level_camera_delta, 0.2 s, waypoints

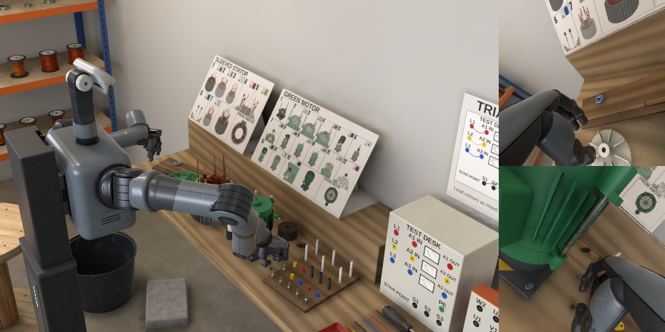R 81 1267 1650, 0 100 0, 78 0 62, 8, tips 17 29 108, 25 63 109, 6 43 75, -13 40 66. L -383 1173 2235, 0 100 -1, -22 -1 -98, 36, tips 17 -20 123, 26 -73 125, 6 -73 125, -13 -40 67. Base. Camera 1292, 0 48 88, 100 0 0

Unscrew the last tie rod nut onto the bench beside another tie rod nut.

R507455511499505500499t500500500i500500500m500500500r500500500 L500500500500500500499t500500500i500501500m500500500r500500500 B500500500
